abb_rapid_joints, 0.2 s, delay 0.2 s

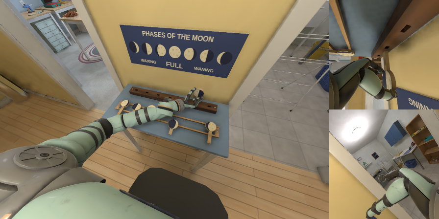R joints 9 130 28 134 -154 61 -6, 483 -225 1317, 80 59 -5, 59 -81 -3, 81, tips 13 -10 103, 18 89 104, 3 90 105. L joints 38 34 -47 99 13 -14 -103, 575 16 920, 85 -38 38, 1 72 70, 34, tips 13 -7 105, 13 -69 105, 5 -38 53. Torso joints 232. Base. Head 20 46. Camera 138 27 1347, 54 23 -81, 34 -94 -5
T_ROB_R: MoveAbsJ [8.7,130.1,27.5,133.6,-153.8,61.4,-6.1], vmax, fine, tool0;
T_ROB_R: g_MoveTo 80.6;
T_ROB_R: Set_thumb [12.6,-10.3,103.3];
T_ROB_R: Set_index [17.8,89.0,104.3];
T_ROB_R: Set_middle [3.4,89.6,105.3];
T_ROB_L: MoveAbsJ [38.5,33.7,-46.9,98.8,13.4,-14.4,-103.4], vmax, fine, tool0;
T_ROB_L: g_MoveTo 34.0;
T_ROB_L: Set_thumb [12.7,-6.6,104.5];
T_ROB_L: Set_index [12.8,-68.8,105.4];
T_ROB_L: Set_middle [5.4,-37.6,53.0];
Set_torso [232.4];
Set_base [0.0,0.0,0.0];
Set_head [19.8,46.5];

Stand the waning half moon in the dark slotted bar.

T_ROB_R: MoveAbsJ [8.7,130.1,27.5,133.6,-153.9,61.4,-6.1], vmax, fine, tool0;
T_ROB_L: MoveAbsJ [38.6,32.8,-46.9,96.3,12.3,-12.6,-104.2], vmax, fine, tool0;
T_ROB_L: g_MoveTo 19.0;
T_ROB_L: Set_thumb [13.3,-18.3,104.1];
T_ROB_L: Set_index [13.7,-58.1,104.4];
T_ROB_L: Set_middle [5.4,-37.1,53.3];
Set_base [0.2,-0.1,0.0];
